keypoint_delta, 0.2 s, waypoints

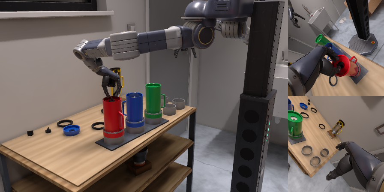R 255 268 1607, 2 100 0, -97 2 24, 96, tips 15 -12 123, 24 106 124, 6 107 125, -10 40 66, -22 40 59. L -153 362 1135, -2 100 -2, -86 -2 -51, 20, tips 15 -30 124, 24 -65 126, 7 -64 125, -10 -41 63, -22 -40 57. Base. Camera 615, 0 31 95, 100 1 0

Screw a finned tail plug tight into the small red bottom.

R500499500t500500500i501501500m501500500r500500500l500500500 L499500499527499476478499522t500500500i500501500m500500500r500500502l501500502 B500500500
